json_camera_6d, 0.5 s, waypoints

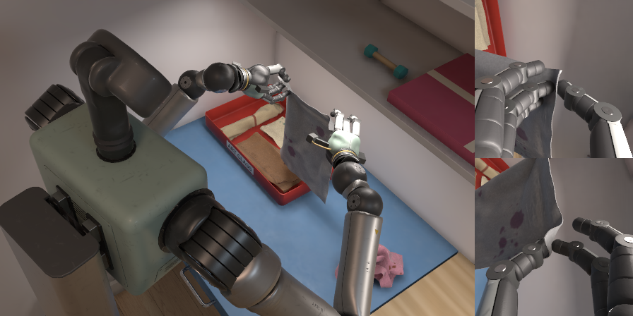R 256 -77 1401, 4 -53 85, 35 -79 -51, 0, tips 0 -12 146, 23 30 147, 0 5 143, -23 30 147. L 129 -212 1530, 75 -4 66, 38 -78 -49, 0, tips 0 11 145, 23 -19 146, 0 -6 144, -23 -19 147. Base. Camera 1349, 1 -69 -73
{"right": {"position": [0.256, -0.077, 1.401], "rotation": [-0.937, -0.313, -0.156, 0.347, -0.788, -0.509], "gripper": 0.000, "thumb": [0.000, -0.012, 0.146], "index": [0.023, 0.030, 0.147], "middle": [0.000, 0.005, 0.143], "ring": [-0.023, 0.030, 0.147]}, "left": {"position": [0.129, -0.212, 1.530], "rotation": [-0.536, -0.619, 0.574, 0.384, -0.784, -0.487], "gripper": 0.000, "thumb": [0.000, 0.011, 0.145], "index": [0.023, -0.019, 0.146], "middle": [0.000, -0.006, 0.144], "ring": [-0.023, -0.019, 0.147]}, "base": [0.000, 0.000, 0.000]}

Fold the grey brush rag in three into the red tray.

{"right": {"position": [0.256, -0.077, 1.400], "rotation": [-0.937, -0.312, -0.155, 0.347, -0.788, -0.508], "gripper": 0.000, "thumb": [0.000, -0.007, 0.144], "index": [0.023, 0.030, 0.147], "middle": [0.000, -0.003, 0.139], "ring": [-0.023, 0.030, 0.148]}, "left": {"position": [0.129, -0.213, 1.529], "rotation": [-0.536, -0.619, 0.574, 0.383, -0.785, -0.488], "gripper": 0.000, "thumb": [0.000, 0.008, 0.144], "index": [0.023, -0.020, 0.146], "middle": [0.000, 0.001, 0.141], "ring": [-0.023, -0.019, 0.147]}, "base": [0.000, 0.000, 0.000]}
